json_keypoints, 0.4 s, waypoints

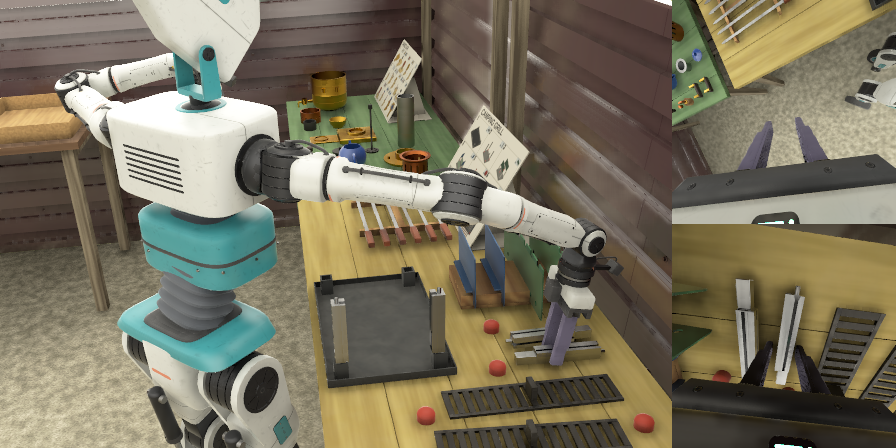R 371 -630 17, -12 13 -98, -73 -69 0, 42. L 405 340 275, 25 0 -97, -84 -49 -21, 42. Base. Camera -848 -1127 920, 68 59 -43, 63 -77 -6
{"right": {"points": [385.3, -644.8, 135.4, 393.0, -608.6, 17.1, 348.1, -650.9, 17.4]}, "left": {"points": [375.3, 339.5, 391.0, 378.8, 324.6, 268.0, 430.8, 355.1, 281.3]}, "base": [0.0, 0.0, 0.000]}

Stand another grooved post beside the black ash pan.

{"right": {"points": [385.0, -644.7, 142.7, 377.5, -623.0, 24.5, 362.9, -636.7, 24.6]}}
